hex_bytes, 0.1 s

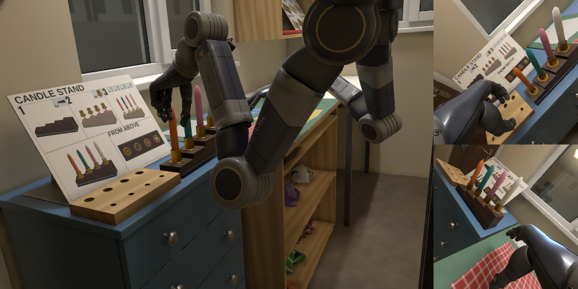R 135 279 1206, -31 95 0, -95 -31 1, 96, tips 15 -12 123, 21 106 124, 4 106 125, -13 107 122, -28 104 102. L -113 177 832, -9 99 8, 73 12 -67, 40, tips 15 -19 124, 24 -75 125, 6 -74 125, -10 -40 66, -22 -39 60. Base. Camera 1121, -2 29 96, 100 8 0

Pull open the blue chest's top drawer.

8008008008008008000008008008008008008008008008008008008008008008007B48748B586A7F47B5950800800800800800800800800800800800800800800800800800800
